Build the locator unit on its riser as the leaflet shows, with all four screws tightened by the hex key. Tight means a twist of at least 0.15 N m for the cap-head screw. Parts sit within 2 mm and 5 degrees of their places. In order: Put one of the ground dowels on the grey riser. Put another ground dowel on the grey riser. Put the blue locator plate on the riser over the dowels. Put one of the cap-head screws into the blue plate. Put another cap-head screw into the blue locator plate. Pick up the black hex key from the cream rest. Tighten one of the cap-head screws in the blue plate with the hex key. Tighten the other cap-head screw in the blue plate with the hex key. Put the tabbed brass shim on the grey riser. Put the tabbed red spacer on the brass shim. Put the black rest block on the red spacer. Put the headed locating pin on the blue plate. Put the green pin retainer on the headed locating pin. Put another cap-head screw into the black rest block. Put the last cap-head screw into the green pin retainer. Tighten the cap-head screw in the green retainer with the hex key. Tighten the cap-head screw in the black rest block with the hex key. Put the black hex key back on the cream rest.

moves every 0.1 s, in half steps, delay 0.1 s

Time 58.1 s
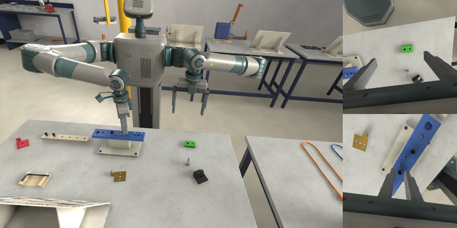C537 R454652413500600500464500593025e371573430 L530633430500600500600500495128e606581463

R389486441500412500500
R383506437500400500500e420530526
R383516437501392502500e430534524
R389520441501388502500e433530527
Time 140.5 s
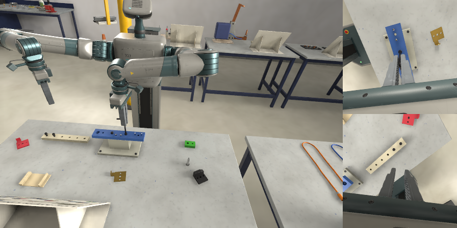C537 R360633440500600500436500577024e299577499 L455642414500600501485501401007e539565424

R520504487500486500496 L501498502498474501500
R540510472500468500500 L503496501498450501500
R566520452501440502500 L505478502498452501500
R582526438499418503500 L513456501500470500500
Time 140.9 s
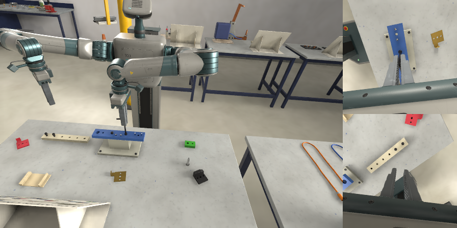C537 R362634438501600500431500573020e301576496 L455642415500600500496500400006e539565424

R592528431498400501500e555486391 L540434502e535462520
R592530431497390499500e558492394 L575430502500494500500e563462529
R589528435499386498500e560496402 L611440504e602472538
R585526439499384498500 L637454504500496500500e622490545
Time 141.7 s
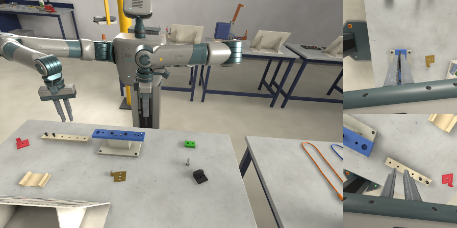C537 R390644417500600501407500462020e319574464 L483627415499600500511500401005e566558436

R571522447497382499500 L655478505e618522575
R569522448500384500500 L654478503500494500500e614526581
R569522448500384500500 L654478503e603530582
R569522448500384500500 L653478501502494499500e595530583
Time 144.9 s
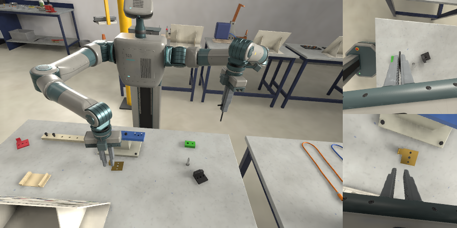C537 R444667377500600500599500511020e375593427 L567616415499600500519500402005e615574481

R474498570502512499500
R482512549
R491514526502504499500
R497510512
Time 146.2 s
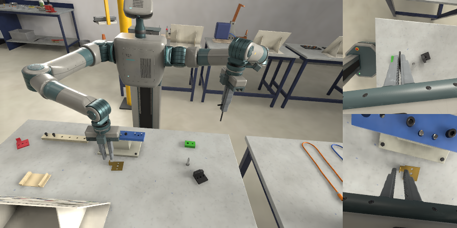C537 R440673388500600500600500505020e365594429 L567616415500600500519500402005e615574481

R499542503
R497530503
hold
R498504501
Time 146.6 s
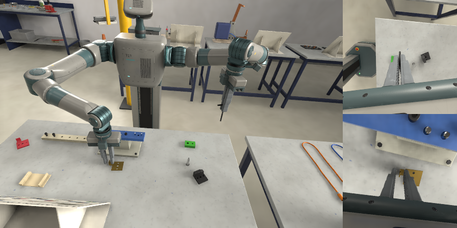C537 R440680388500600500600500505020e366599429 L567616415500600500519500402005e615574481

hold
hold
R499498503500500500480
hold
hold
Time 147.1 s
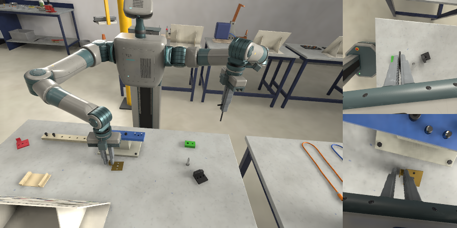C537 R440680388500600500600500505005e366600429 L567616415500600500519500402005e615574481

hold
R499488503500502500500
R499468503500508500500
R505440507500522500500
R513412516499540498500
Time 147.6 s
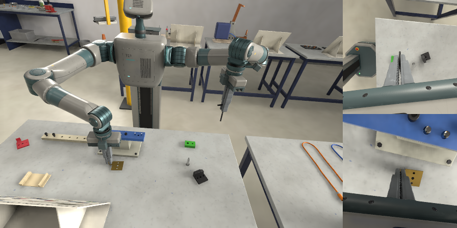C537 R440679388500600500600500503002e366599429 L567616415500600500519500402005e615574481

R530398535500562500500
R547396554500582500500e524434496
R562404567500596500500 Le497494497
R570418574500604500500
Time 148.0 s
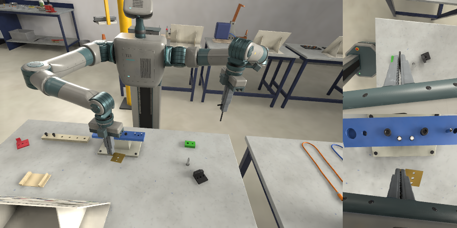C537 R444664392500600500596500473002e367590429 L567616415500600500519500402005e615574481

R573428577500606500500
R575436581501606497500
R578438584501606497500
R581438587501604497500
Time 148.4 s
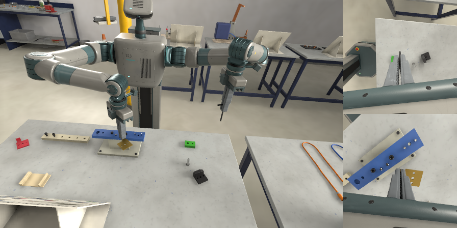C537 R456651405499600500564500423002e374579428 L567616415500600500519500402005e615574481

R581452587500596500500
R575476581500580500500
R558502562500558500500
R533522540501538497500
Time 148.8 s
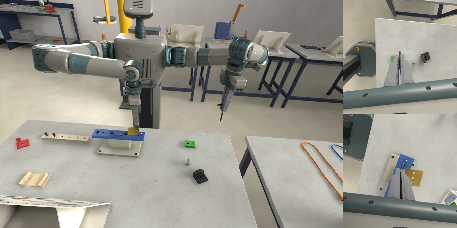C537 R470643419499600500513500401002e385571428 L567616415500600500519500402005e615574481

R512528519501520497500
R501520508
hold
hold
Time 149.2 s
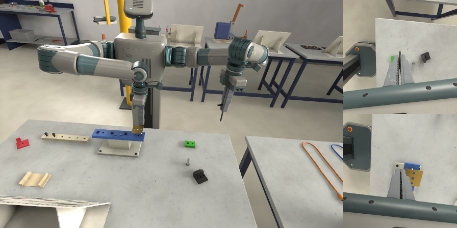C537 R474647423500600500496500400002e389572427 L567616415500600500519500402005e615574481

hold
hold
R499510503
R499522503499502498500
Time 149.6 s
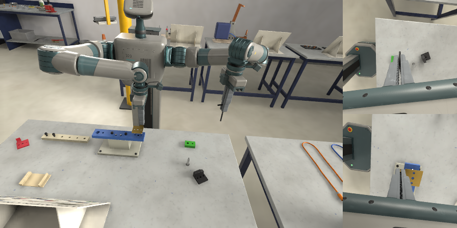C537 R474647424500600500496500400002e389572427 L567616415500600500519500402005e615574481

R499528503
R501526502
R499520503
R499514503
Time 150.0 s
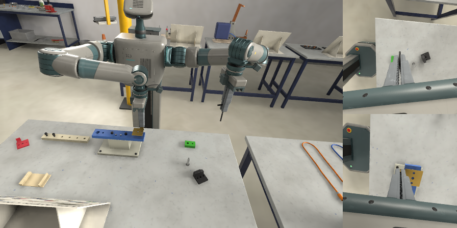C537 R474651424501600500496500400002e389575426 L567616415500600500519500402005e615574481

hold
hold
hold
hold
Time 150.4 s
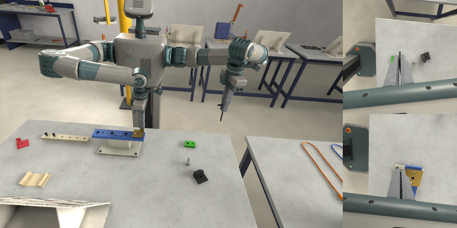C537 R474654424501600500495500400002e389576426 L567616415500600500519500402005e615574481

R499506503e506498499
R499512503e504504498
R499516503
R499512503
hold
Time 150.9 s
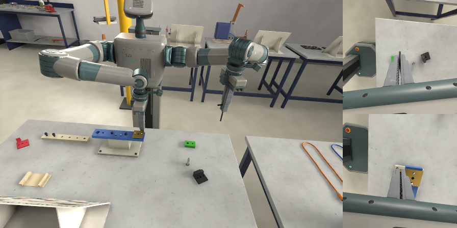C537 R474655424501600500495500400002e389576426 L567616415500600500519500402005e615573481

hold
R496500502
hold
hold
R499500503500500500518
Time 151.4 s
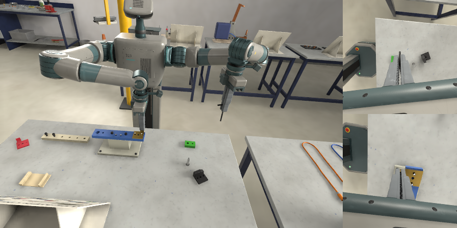C537 R474656424501600500496500400002e389577426 L567616415500600500519500402005e615573481

hold
R499500503
hold
R496486502
R495464502
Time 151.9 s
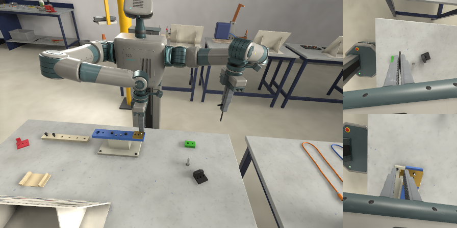C537 R474657424501600500496500400020e390577426 L567616415500600500519500402005e615573481

R477446501500496500500
R444438502500494500500
R409450501500490500500
R378472501500488500500
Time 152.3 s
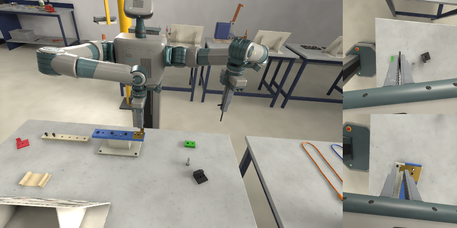C537 R472650424501600500497500400020e386573427 L567616415500600500519500402005e615573481

R365494500500486500500
R360506500500486500500e371512539
R360512500500484500500e376514545
R360514500501484502500
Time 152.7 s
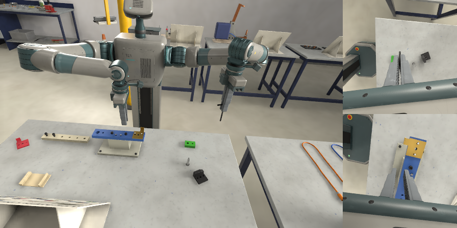C537 R451647423501600500505500400020e365573432 L566616415500600500519500402005e615573481

R360514500501482502500
R360516500501482502500
R360516500501482502500
R360516500501480502500e391524576
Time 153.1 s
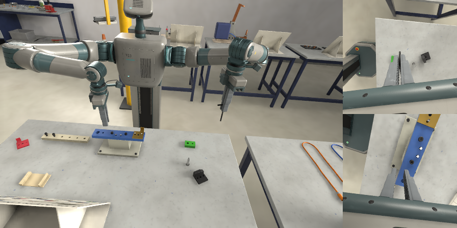C537 R428649422501600500515500401020e344576442 L567616415499600500519500402005e615573481

R360514500501480502500e394520583
R360514500500480500500
R360514500498480501500
R360516500499480503500
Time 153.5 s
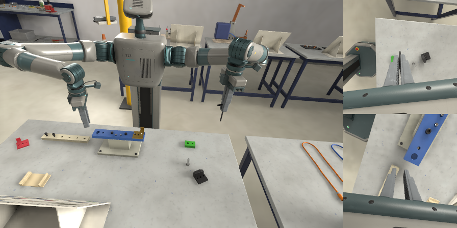C537 R405652421501600500526500403020e326580455 L567616415500600500519500402005e615574481

R360514500499478503500
R360514500501480502500e433520591
R360514500501480502500e439518590
R360516500501480502500e446518587
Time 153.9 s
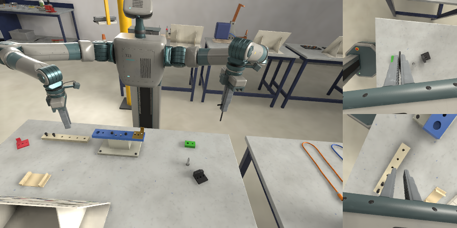C537 R381655421501600500538499407020e312585471 L566616415500600500519500402005e615574481

R360516500501480502500e455520581
R360516500499482503500e460518579
R360514500499482503500
R362514499498482501500
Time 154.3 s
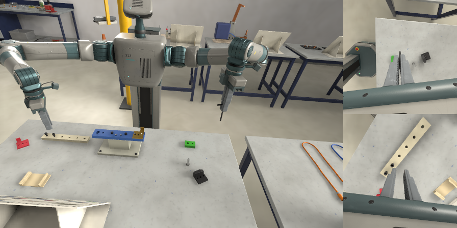C537 R358658420501600500548500412020e303588486 L566616415500600500519500402005e615574481

R363514501500484500500
R362516499501486502500
R367518499499488503500
R376522500499488503500
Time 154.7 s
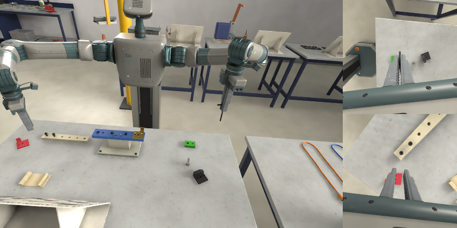C537 R335660420501600500556500417020e298591497 L566616415500600500519500402005e615574481

R398526501
R428532501499494503500
R459530501e501500502
Re500500496
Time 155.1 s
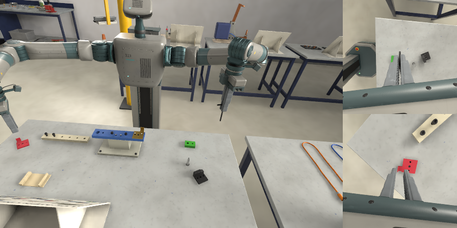C537 R317665419501600500560500420020e297594502 L566616415500600500519500402005e615574481

hold
hold
hold
hold
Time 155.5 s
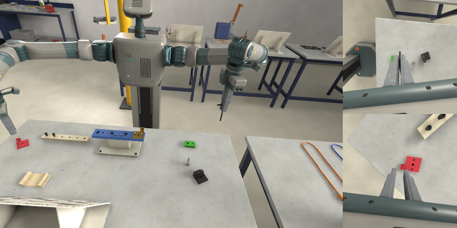C537 R314668419500600500561500421020e296594502 L566616415500600500519500402005e615573481

hold
hold
R503498501
hold
hold
R503498501
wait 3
R503518501
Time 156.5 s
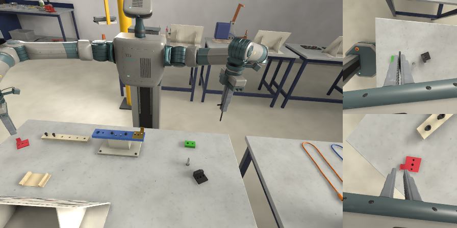C537 R315668419500600500561500421020e297594502 L566616415500600500519500402005e615573481

R503538501
R503554501
R503556501
R501548502
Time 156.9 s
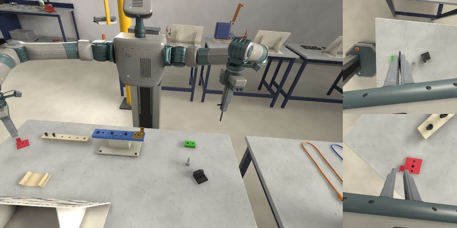C537 R315673419500600500561500421020e297595501 L566616415500600500519500402005e615573481

R501536502
R499520503
R501508502
hold
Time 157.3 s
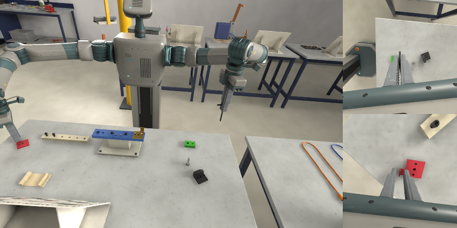C537 R315680419500600500561500421020e297597501 L566616415500600500519500402005e615573481

hold
hold
R501498502500500500480
hold
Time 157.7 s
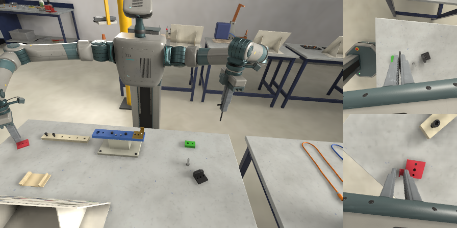C537 R315680419500600500561500421018e297597501 L566616415500600500519500402005e615573481

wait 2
R503486501
R505464502500502500500
R527440501499504498500
R561424504500508500500e504476489
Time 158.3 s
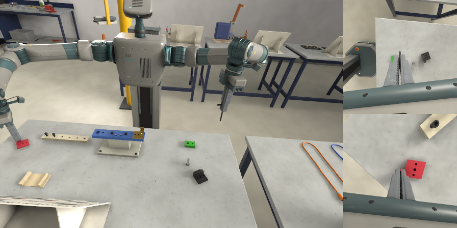C537 R315679419500600500561500421002e297597501 L566616415500600500519500402005e615573481

R597426503500510500500e509476474
R624440505500512500500e513478459
R638456505502514499500e516484452
R642464506501516497500e522484440
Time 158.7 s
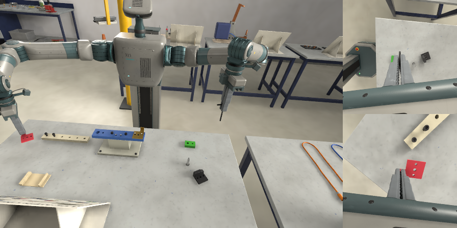C537 R328667419499600500557500418002e298593498 L566616415500600500519500402005e615573481

R643466507501518497500e526482434
R643468507499518498500e532480427
R645466507499520498500e540478417
R644468505499520498500e547474412
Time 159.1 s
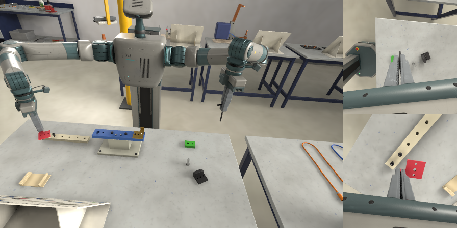C537 R352662420499600500548500412002e302590488 L566616415500600500519500402005e615573481

R644468505501520497500
R642468506499522498500
R643468507499522498500
R643468507499522498500
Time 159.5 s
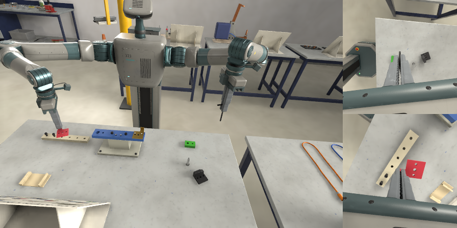C537 R376656420500600500537500407002e310586474 L566616415500600500519500402005e615574481

R643468507501522497500e586468401
R642468506501522497500e594462405
R642468506500522500500
R642468506499522498500
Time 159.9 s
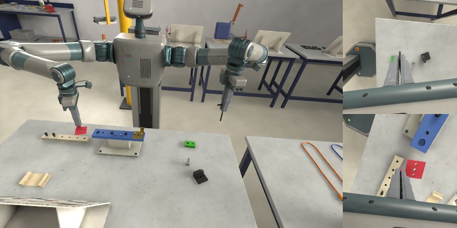C537 R400652421500600500525500403002e323580458 L566616415500600500519500402005e615574481

R643468507499520498500
R642468506499520498500
R642468506499518498500e624470429
R642468506499518498500e630466437
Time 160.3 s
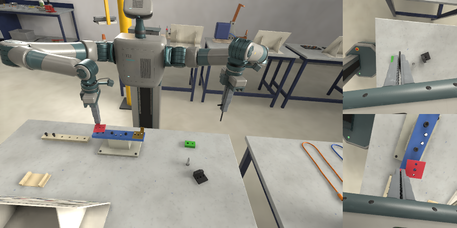C537 R424647422499600500513500401002e342575443 L567616415500600500519500402005e615574481

R642470506499516498500e631466445
R641472508499516498500
R636482506499514498500
R627500506497512499500
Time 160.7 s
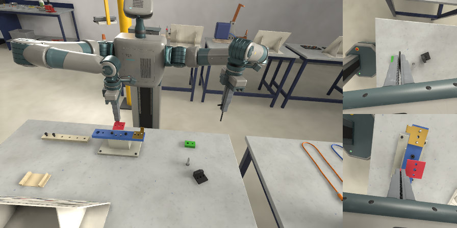C537 R448642423499600501503501400002e364569434 L567616415500600500519500402005e615573481

R603520505499510498500
R565538504499508498500
R529536502
R507524501
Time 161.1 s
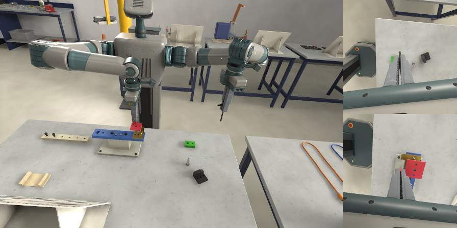C537 R467644424499600501496501400002e382569429 L567616415500600500519500402005e615573481

hold
hold
hold
R499498503
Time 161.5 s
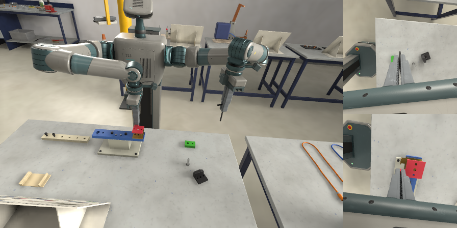C537 R468647424500600501495501400002e383571428 L566616415500600500519500402005e615573481

hold
R495498504
hold
R495498504
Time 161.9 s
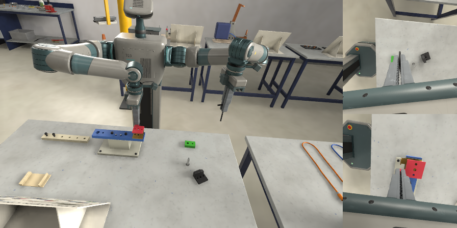C537 R468647424500600501496501400002e383571428 L567616415500600500519500402005e615573481

hold
hold
R498510501497500499500
R496520502
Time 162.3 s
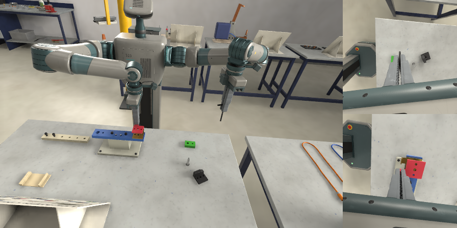C537 R468647424500600501496501400002e383571428 L567616415500600500519500402005e615573481

R496528502
R497526503499500498500
R499520503
R499514503
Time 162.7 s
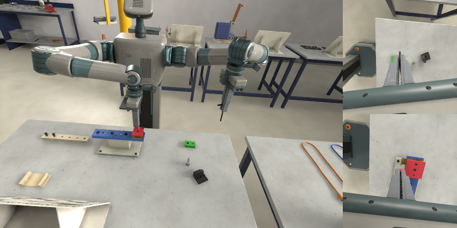C537 R468652424501600500496500400002e383574427 L567616415500600500519500402005e615573481

hold
hold
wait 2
R497504503
R497508503
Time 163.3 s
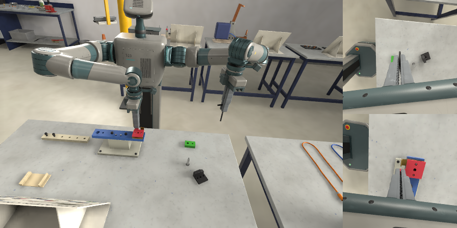C537 R468653424501600500496500400002e382575427 L567616415500600500519500402005e615573481

R497512503
R499508503
R499504503
hold
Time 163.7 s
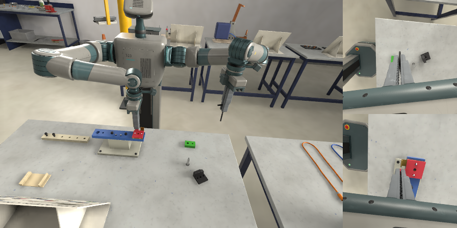C537 R468655424501600499496499400002e382576427 L567616415500600500519500402005e615573481

hold
R497500503500500500515
R496500502500500500510
hold
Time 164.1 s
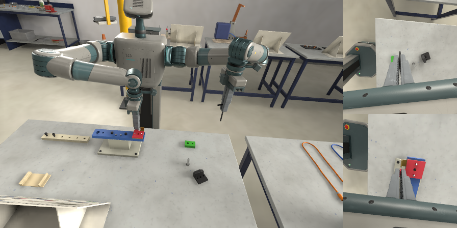C537 R468655424501600500496500400017e383576427 L567616415500600500519500402005e615573481

hold
R498486501500502500500
R500466500500506500500e504474505
R506452478500520500500
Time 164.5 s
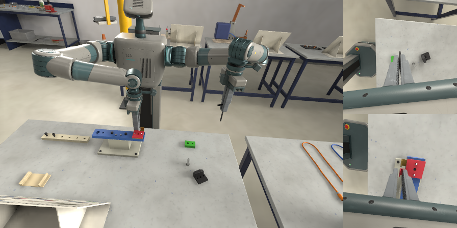C537 R467655424501600500495500400012e382576427 L567616415500600500519500402005e615573481

R514456442500544500500
R519480404500572500500
R525510382500594500500
R525532373500608500500
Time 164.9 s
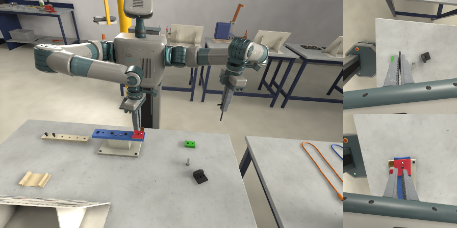C537 R470649414500600500468500405012e385572427 L567616415500600500519500402005e615573481

R525546373500614500500
R523548377498608501500
R521546384498594501500
R520538402496574502500
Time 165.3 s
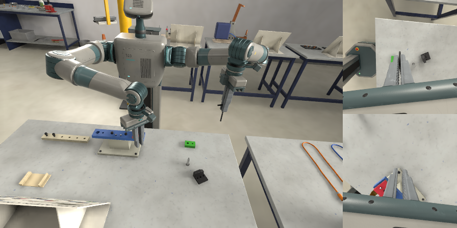C537 R475656392500600501419501442012e395577426 L567616415500600500519500402005e615573481

R515530424496550500500
R509520450496530500500
hold
hold
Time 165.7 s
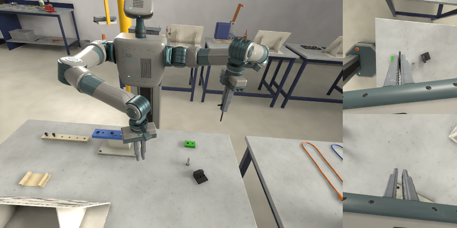C537 R478661380500600501405500468012e405582425 L567616415500600500519500402005e615573481

hold
hold
hold
B501503502
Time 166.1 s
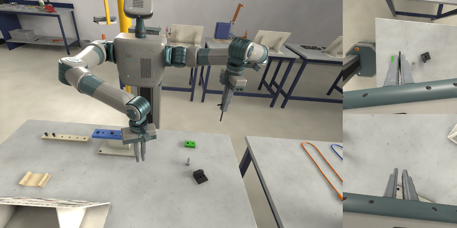C537 R478662379500600500405500469012e406583425 L567616415500600500519500402005e615573481

B503513507
R501498502 B506526513
B508540519
B510549524
